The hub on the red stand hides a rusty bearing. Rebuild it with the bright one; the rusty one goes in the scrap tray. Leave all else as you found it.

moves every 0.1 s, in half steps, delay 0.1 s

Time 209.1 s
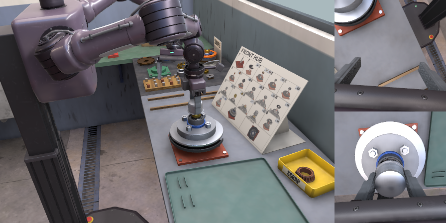C530 R515636482500600500517500401051e495541417 L496631543488594467407501536110e446543605

R504524497
R504522497
R501514498
hold
hold
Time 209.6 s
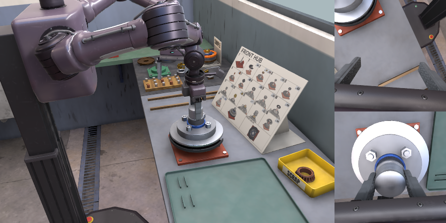C530 R515640482501600500516500401051e496543417 L496631543488594467407501536110e446543605

hold
R501510498
R501514498
R501520498
R501524498
R501528498e503504508
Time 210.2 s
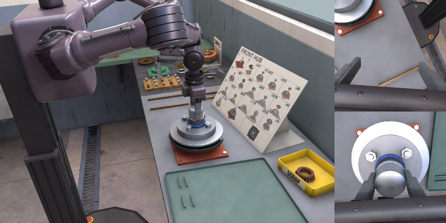C530 R516641482501600500516500401051e496543417 L496631543488594467407501536110e446543604

R501532498
hold
R499530497500498504500
hold
hold
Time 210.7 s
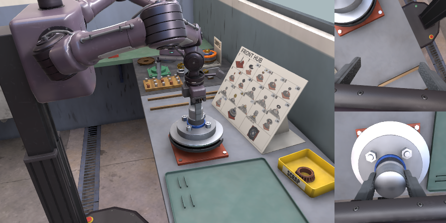C530 R516641482501600500517500401051e496543418 L496631543488594467407501536110e447544604

R499520497
R499512497
R501504498
R501496498
R501494498
hold
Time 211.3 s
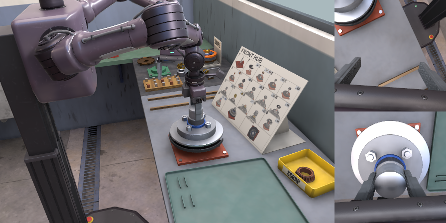C530 R516641482500600500517500401051e496543417 L496632543488594467407501535110e446544604

hold
R501494498499500502521
hold
hold
hold
hold
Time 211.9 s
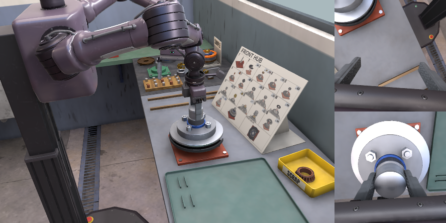C530 R515640482500600500517500401067e496542417 L496631543488594467407501536110e446543605

hold
R503500499
R503484499
R503464499
R504442497
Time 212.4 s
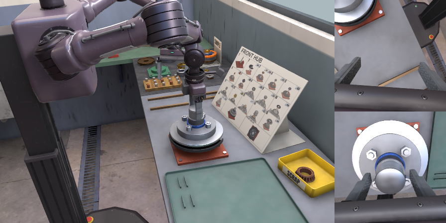C530 R515636482500600500517500401072e495540417 L496631543488594467407501536110e446543604

R503428490500500500538e481454488
R502434470e474454471
R498450445e466458456
R499468423e460466442
R497480409e456482426
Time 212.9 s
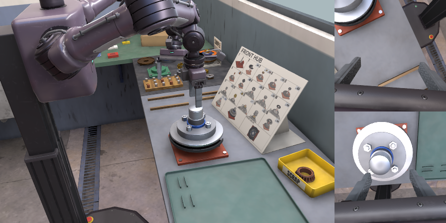C530 R515621472500600500517500401079e487530407 L496631543488594467407501536110e446543604

R495486408e456498424
R497486418e457502434
R499490439
R500494460
R504496479
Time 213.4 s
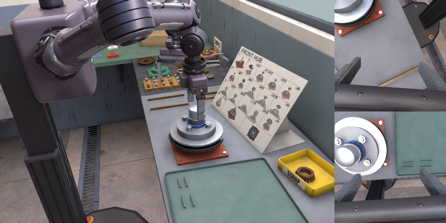C530 R513618453500600500517500401110e479530392 L496631543488594467407501536110e446543604

R504498493
hold
hold
hold
hold
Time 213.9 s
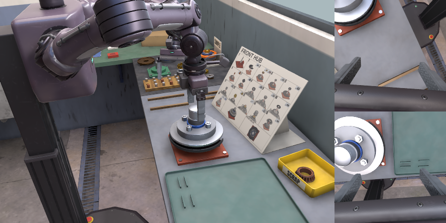C530 R513618452500600500517500401110e477531391 L496631543488594467407501535110e446543605

hold
hold
hold
hold
hold
